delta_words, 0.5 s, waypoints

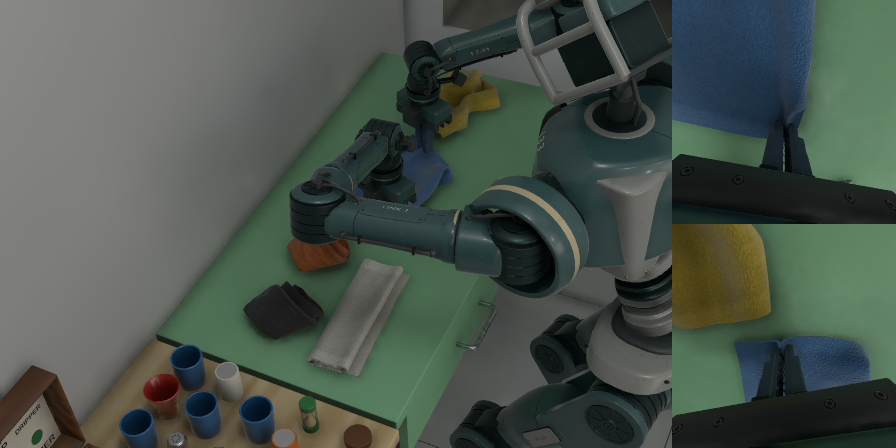R 70 1370 1675, 0 100 1, 67 0 -74, 4. L -13 1377 1456, 1 100 0, 68 -1 -74, 4. Base. Camera 2174, -6 68 73, 100 8 0

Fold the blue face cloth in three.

R right 0 tipaway 0 close 4 L right 7 down 2 near 8 tipaway 0 open 36 B500500500
